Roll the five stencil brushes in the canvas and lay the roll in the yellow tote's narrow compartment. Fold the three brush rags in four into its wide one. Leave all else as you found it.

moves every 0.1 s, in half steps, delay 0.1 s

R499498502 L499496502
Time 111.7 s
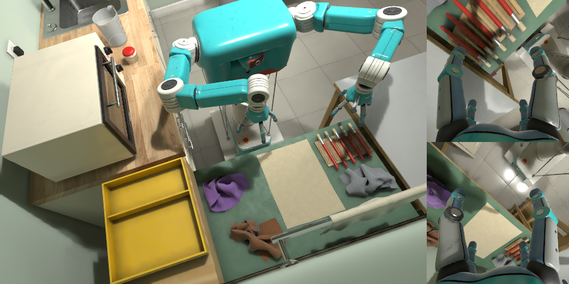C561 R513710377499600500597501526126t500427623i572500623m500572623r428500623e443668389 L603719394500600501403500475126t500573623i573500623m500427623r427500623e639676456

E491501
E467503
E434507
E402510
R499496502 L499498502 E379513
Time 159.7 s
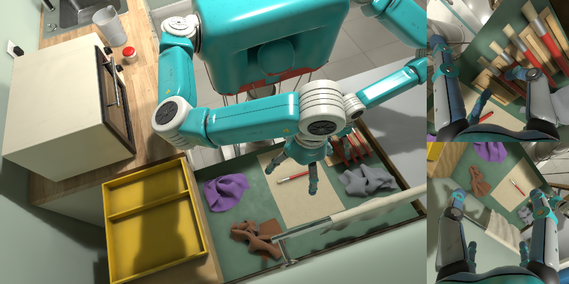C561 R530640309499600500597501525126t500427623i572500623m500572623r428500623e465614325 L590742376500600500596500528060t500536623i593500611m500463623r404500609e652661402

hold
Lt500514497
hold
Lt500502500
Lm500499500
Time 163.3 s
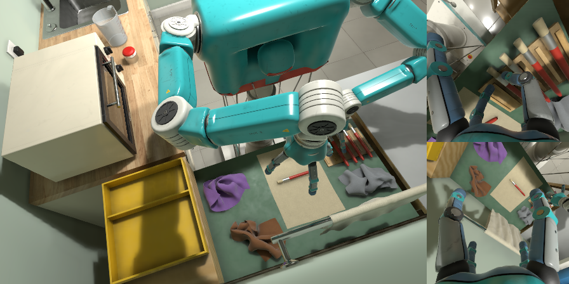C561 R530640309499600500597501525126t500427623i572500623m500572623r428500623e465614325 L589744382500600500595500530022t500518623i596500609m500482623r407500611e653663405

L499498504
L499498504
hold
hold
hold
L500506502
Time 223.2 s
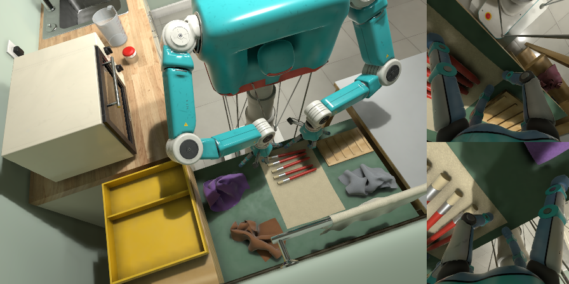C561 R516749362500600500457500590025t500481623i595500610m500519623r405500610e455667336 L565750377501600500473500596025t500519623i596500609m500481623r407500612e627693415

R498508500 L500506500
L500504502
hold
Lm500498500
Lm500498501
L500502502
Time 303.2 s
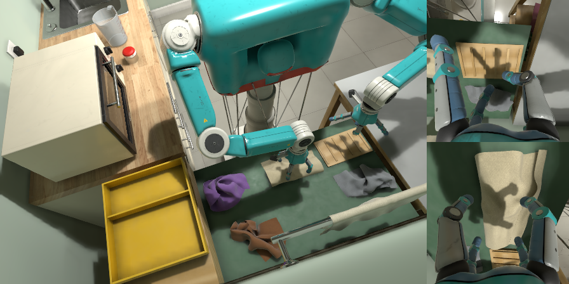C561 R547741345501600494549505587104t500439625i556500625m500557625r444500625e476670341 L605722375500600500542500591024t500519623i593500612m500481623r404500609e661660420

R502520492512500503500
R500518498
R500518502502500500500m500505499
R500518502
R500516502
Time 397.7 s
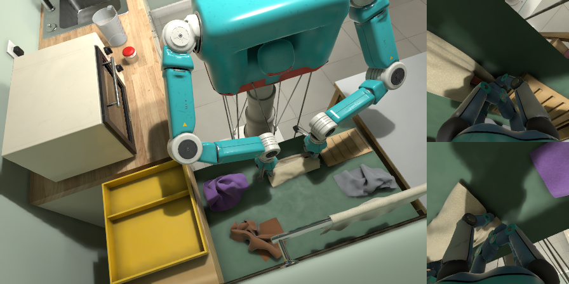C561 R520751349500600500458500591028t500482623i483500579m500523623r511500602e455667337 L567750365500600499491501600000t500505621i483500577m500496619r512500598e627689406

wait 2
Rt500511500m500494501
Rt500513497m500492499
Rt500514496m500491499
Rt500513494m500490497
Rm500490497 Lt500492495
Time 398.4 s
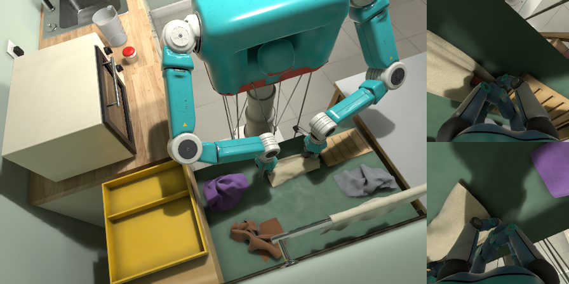C561 R520751349500600500458500591005t500497620i483500579m500515623r511500602e455667337 L567750365500600499491501600000t500505621i483500577m500496619r512500598e627689406

Rm500490497
Rt500504497m500491497
Rt500503497m500490496
Rm500489495
hold
Rm500489494
Rt500505496m500489494
hold
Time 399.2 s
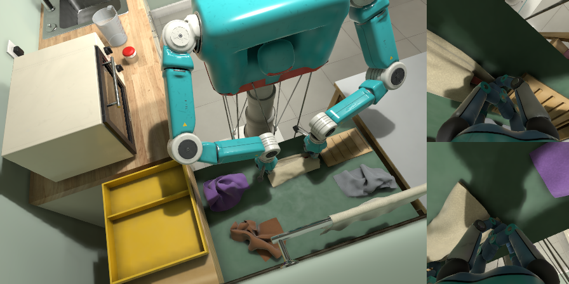C561 R520751349500600500458500591000t500499618i483500579m500509622r511500602e455667337 L567750365500600499491501600000t500504621i483500577m500495620r512500598e627689406

hold
R499496504m500489494 L501496504
R499494506 L500492506
R496492507 L500492506t500493495
R496490507t500506495 L500492508
R498490508 L502490509
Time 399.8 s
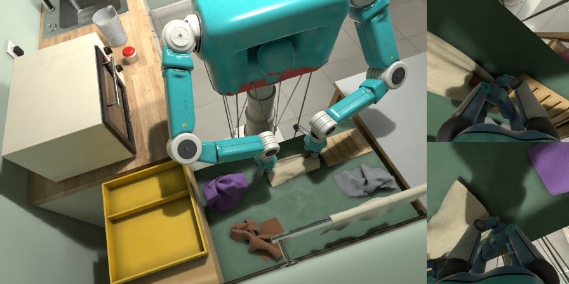C561 R519750350500600500458500591000t500499618i483500579m500509622r511500602e454667337 L568749366500600499491501600000t500504621i483500577m500495620r512500598e627689407

R498488508 L502488509
R496488507 L500488508
R496488507t500505497 L499488510e507494498
R498486508 L499488510
R499486506 L500486508
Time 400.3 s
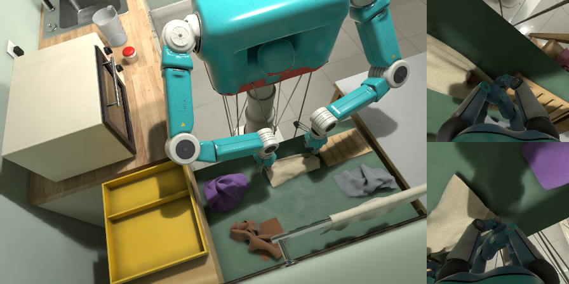C561 R518747352500600500458500591000t500499618i483500579m500509622r511500602e453666336 L568746369500600499491501600000t500504621i483500577m500495620r512500598e629688407

R499486506 L502486509
R497486505t500506496 L502484509
R497486505t500505496 L500486508
R499484506 L499486506t500492495
R499486506 L500486506
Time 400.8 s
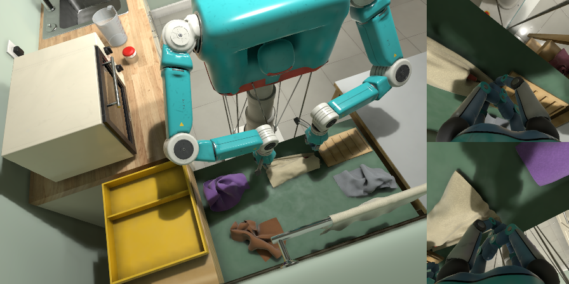C561 R518744353500600500458500591000t500499618i483500579m500509622r511500602e452665335 L568743370500600499491501600000t500504621i483500577m500495620r512500598e630687408

R499488504 L501488504
R499488504 L501488504
R499488504 L501488504
R500490502t500506496m500489494 L499490504
R500490502t500506495 L499490504
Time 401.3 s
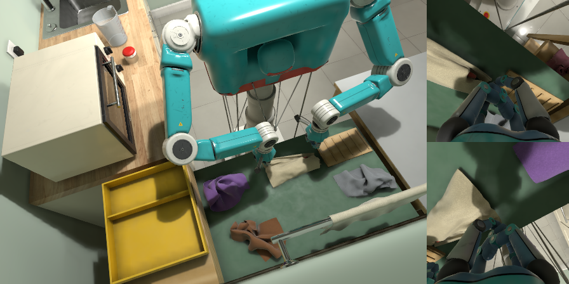C561 R518741354500600500458500591000t500499618i483500579m500509622r511500602e452664335 L568740371500600499491501600000t500504621i483500577m500495620r512500598e631687408

Lt500493495
hold
hold
Rt500506496
hold
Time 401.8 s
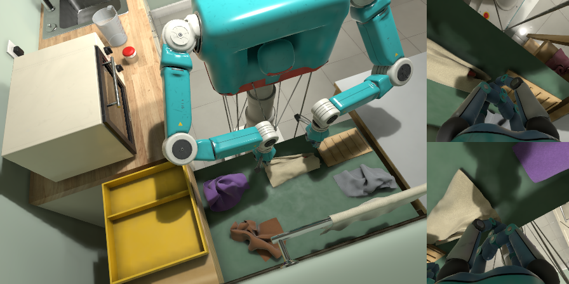C561 R518741354500600500458500591000t500499617i483500579m500509622r511500602e452663335 L568740371500600499491501600000t500504621i483500577m500495620r512500598e631687408

hold
Rt500505497
hold
hold
Rt500506496
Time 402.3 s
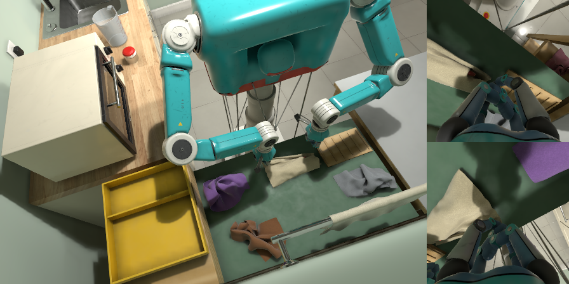C561 R518741354500600500458500591000t500499618i483500579m500509622r511500602e452663335 L568740371500600499491501600000t500504621i483500577m500495620r512500598e631687408

Rt500505496
hold
hold
hold
Lt500492495
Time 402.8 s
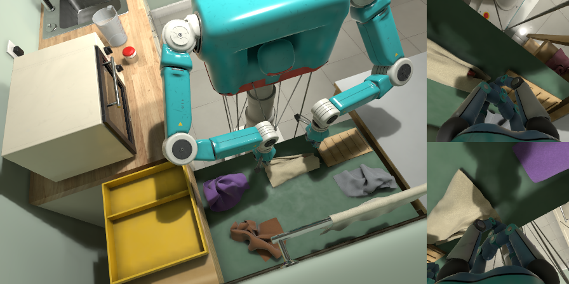C561 R518741354500600500458500591000t500499618i483500579m500509622r511500602e452663335 L568740371500600499491501600000t500504621i483500577m500495620r512500598e631687408

hold
Rt500506496
Rt500506495 Lt500496497m500504499
Lt500511502m500493501
hold
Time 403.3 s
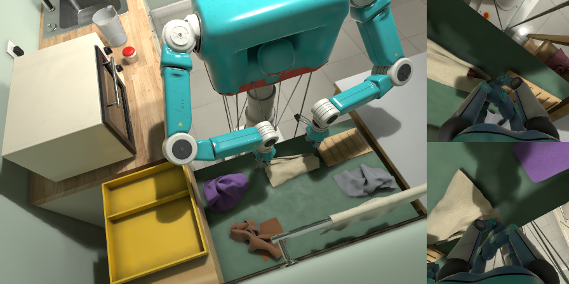C561 R518741354500600500458500591000t500499617i483500579m500509622r511500602e452663335 L568740371500600499491501600001t500508622i483500577m500494620r512500598e631687408

Lt500511502m500493501
Rt500506496 Lt500511501m500491502
Lt500509501m500490503
Rt500505497 Lt500506500m500492502
Lt500502499
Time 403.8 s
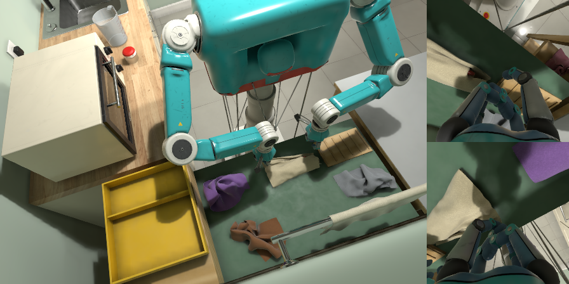C561 R518741354500600500458500591000t500499618i483500579m500509622r511500602e452663335 L568740371500600499491501600026t500522623i483500577m500482623r512500598e631687408

hold
Lt500499498
Rt500506496 Lt500498498
Rt500505496
Lt500498498
Lr505500493
L500502494500496500500t500501500r503500496
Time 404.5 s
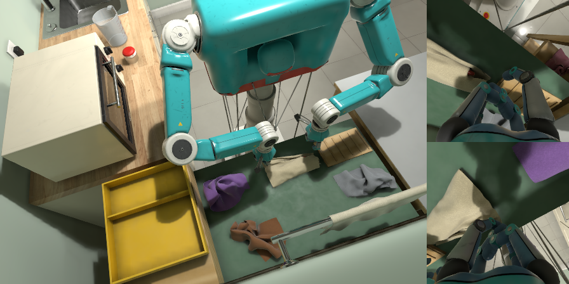C561 R518741354500600500458500591000t500499618i483500579m500509622r511500602e452663335 L568740371500600499491501600026t500519620i483500577m500480623r512500598e631687408

L499512479500490500500t500501500
Rt500506496 L497518470500486500500r503500496
Rt500506495 L498520468500484500500t500501500r503500496
L500522477500486500500
L501522490500492500500
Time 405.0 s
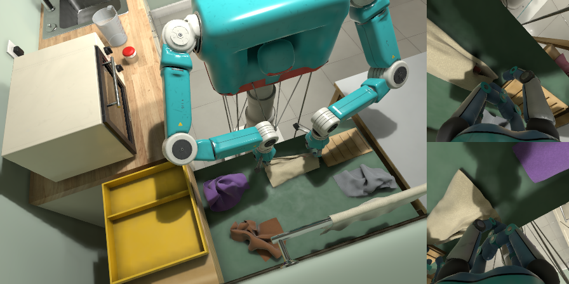C561 R518741354500600500458500591000t500499617i483500579m500509622r511500602e452663335 L568745365500600500479500598027t500521620i483500577m500480623r511500599e627688406

L500520498498496501500
L500518500r503500496
Rt500506496 L500514500
L500510500
Rt500505497 L500508502
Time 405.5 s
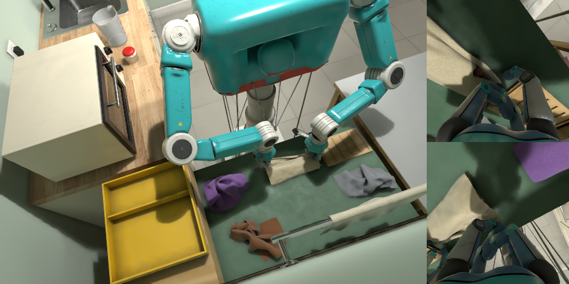C561 R518741354500600500458500591000t500499617i483500579m500509622r511500602e452663335 L568750364500600499477501597027t500521620i483500577m500481623r511500599e626689407

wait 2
Lt500501500
Rt500506495
hold
Lt500503500m500502500
L500500502502500499500t500503500
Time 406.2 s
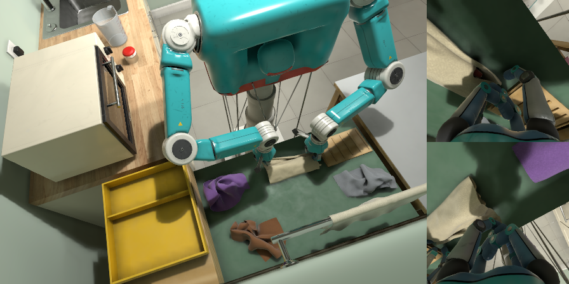C561 R518741354500600500458500591000t500499618i483500579m500509622r511500602e452663335 L568750364500600499477501597028t500523620i483500577m500481622r511500599e626690407

Lt500496499
Lt500492498m500502500
Lm500502500
Lt500493498m500502500
Lt500493497m500502500
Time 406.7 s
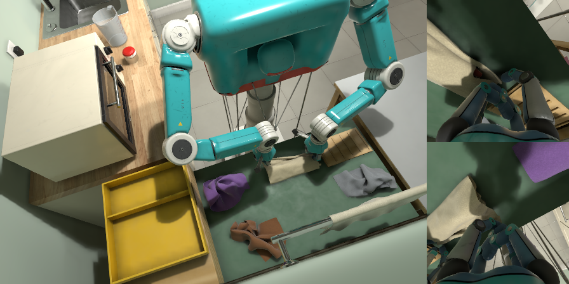C561 R518741354500600500458500591000t500499617i483500579m500509622r511500602e452663335 L568751364500600499477501597018t500516618i483500577m500484622r511500599e626690407

Lt500494498m500502500
Lt500495499m500502500
Rt500506496 Lt500495499m500502500
Lt500496499m500502500
Lt500496499m500503500
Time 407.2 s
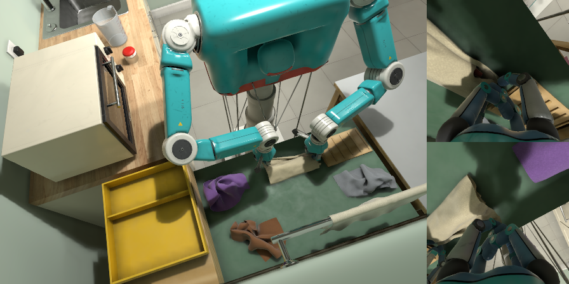C561 R518741354500600500458500591000t500499618i483500579m500509622r511500602e452663335 L568751364500600499477501597008t500507616i483500577m500486622r511500599e626690407

Rt500505497 Lt500496500
Lt500496499m500503499
Lt500493496m500503499
Lt500493496m500503499
Rt500505496 Lt500493496m500503499
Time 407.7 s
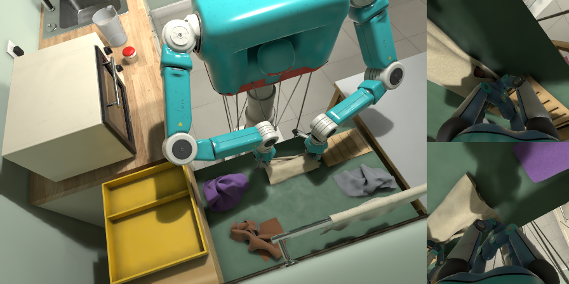C561 R518741354500600500458500591000t500499618i483500579m500509622r511500602e452663335 L568751364500600500477501597000t500500613i483500577m500490621r511500599e626690407

Lt500494496m500503499
hold
Lt500495497
hold
hold
Lt500496497
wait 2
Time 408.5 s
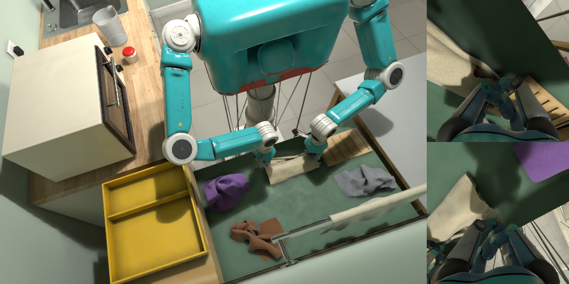C561 R518741354500600500458500591000t500499618i483500579m500509622r511500602e452663335 L568751364500600500477500597000t500498613i483500577m500489622r511500599e626690407

Rt500506496 L501496504m500506498r504500494
L503492505t500496498
L502490507
Rt500505496 L502490507m500507497r504500494
L502488507t500497499
L502486509
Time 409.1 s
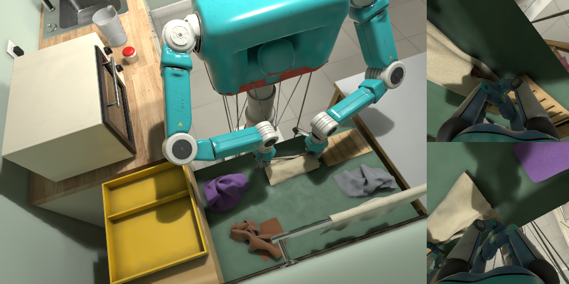C561 R518741354500600500458500591000t500500618i483500579m500509622r511500602e452663335 L568749365500600500477500597000t500497614i483500577m500489622r511500598e627689408

Rt500505497 L500486508
L500484508
L502484509t500498498
Rt500505496 L499486510
L500488508
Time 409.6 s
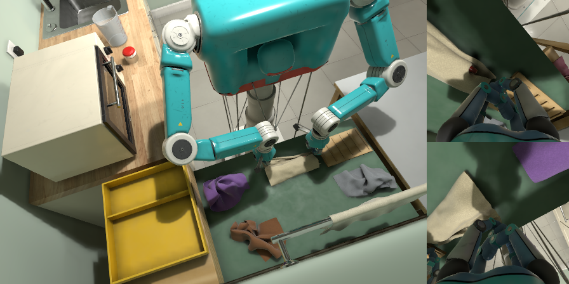C561 R518741354500600500458500591000t500499618i483500579m500509622r511500602e452663335 L569745367500600500477501597000t500497615i483500577m500489623r511500598e629689409

L500488508
L500490506
L500492506t500497497
hold
L500496502
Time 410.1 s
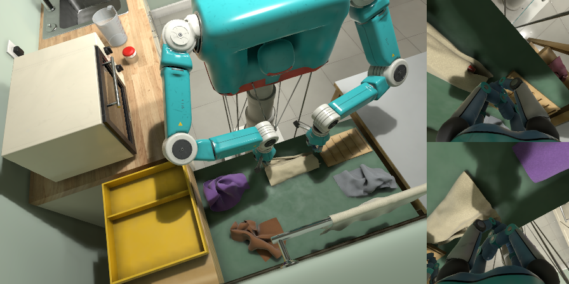C561 R518741354500600500458500591000t500499618i483500579m500509622r511500602e452663335 L569743369500600500477500597000t500498614i483500577m500489622r511500598e629689409

hold
Rt500506495 Lt500496497
Lt500506502m500496500r504500494
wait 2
Lt500506502m500496500
Rt500505496 Lt500506501m500496500
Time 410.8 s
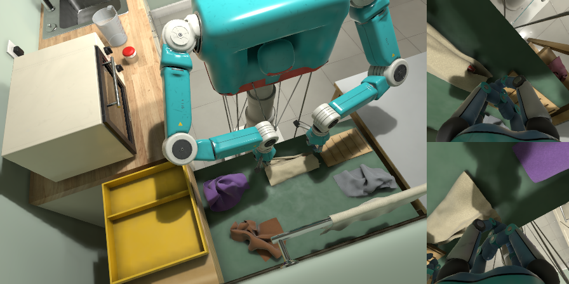C561 R518741354500600500458500591000t500499617i483500579m500509622r511500602e452663335 L569743369500600500477500597004t500503616i482500577m500486622r511500598e629689409

Lt500506501
Rt500505497 Lt500506501m500496500
Lt500506501m500496500
Lt500506500m500496500
Rt500506495 Lt500506501m500495501
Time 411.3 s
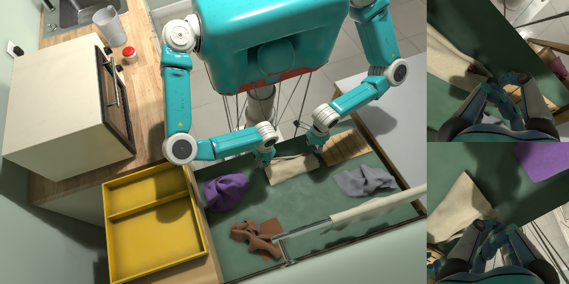C561 R518741354500600500458500591000t500499618i483500579m500508622r511500602e452663335 L569743369500600500477500597018t500512617i482500577m500481622r511500598e629689409

Rt500505496 Lt500506500m500495500
Lt500506500m500495500
Lt500505500m500495500
R500496500 Lt500505500m500495501
R500492500
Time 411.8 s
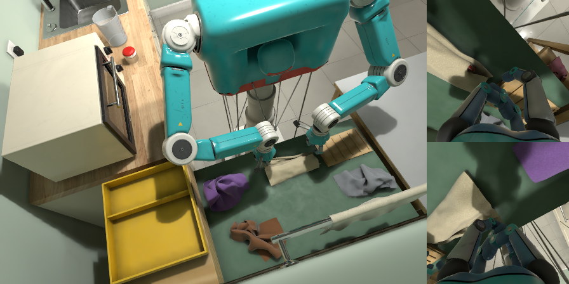C561 R518741354500600500458500591000t500499618i483500579m500508622r511500602e452663335 L569743369500600500477500597033t500521617i482500577m500475622r511500598e629689409

R500488498t500506495
R503488497 Lt500501499
R503486495 Lt500500499
R503486495
R503484495 Lt500499499
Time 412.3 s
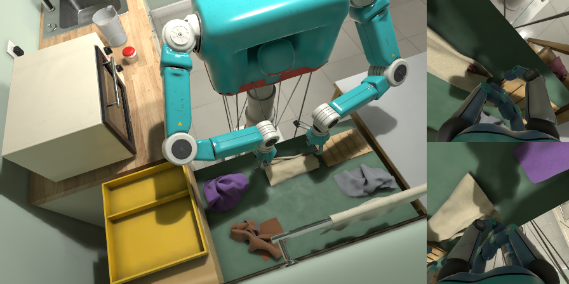C561 R518738353500600500458500591000t500499618i483500579m500508622r511500602e452661334 L569743369500600500477500597038t500523617i482500577m500472623r511500598e629689409

R504482493 Lt500499499
R506482491t500506496 Lt500499499
R506482491 Lt500499499
R506482493500498500500t500505497 Lt500499499
R506482491 Lt500499499
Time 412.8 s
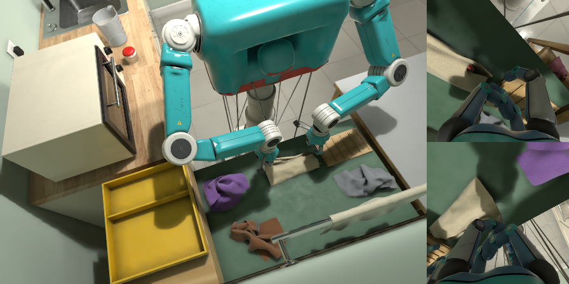C561 R520734351500600500458500591000t500499618i483500579m500508622r511500602e453659332 L569743369500600500477500597036t500522615i482500577m500472623r511500598e629689409

R506484491 Lt500499499
R506484491 Lt500499499
R506486491t500506496 Lt500499499
R506486491t500505496 Lt500499499
R506488493 Lt500499499
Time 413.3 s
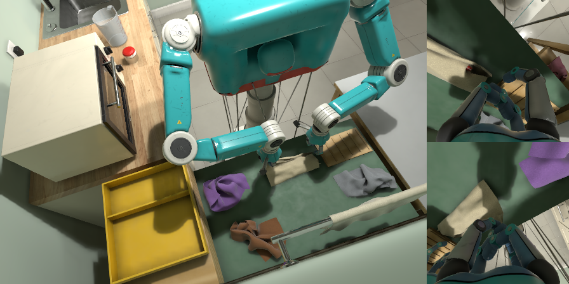C561 R522730348500600500458500591000t500499618i483500579m500507621r511500602e454656331 L569743369500600500477500597035t500520614i482500577m500472623r511500598e629689409

R505490495 Lt500499499
R505490495
hold
hold
hold
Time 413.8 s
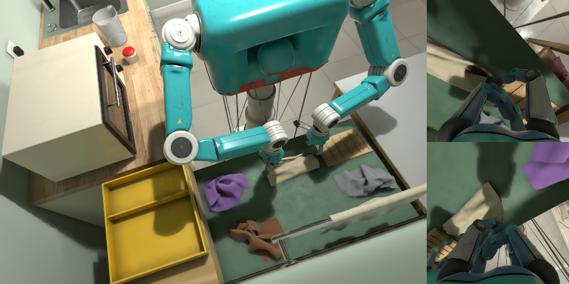C561 R523728346500600500458500591000t500499618i483500579m500507621r511500602e455655330 L569743369500600500477500597033t500519613i482500577m500472623r511500598e629689409

Lt500500501
Rt500506496
Rt500506495
Lt500501501
Lt500501501
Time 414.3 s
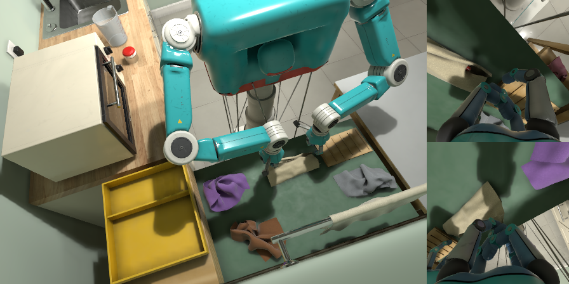C561 R523728346500600500458500591000t500499618i483500579m500507621r511500602e455655330 L569743369500600500477500597033t500519614i482500577m500472623r511500598e629689409

Rt500505496
Lt500501502
hold
Rt500504498 Lt500501502
hold
Rt500506496 Lt500501502
Rt500505496 Lt500501502
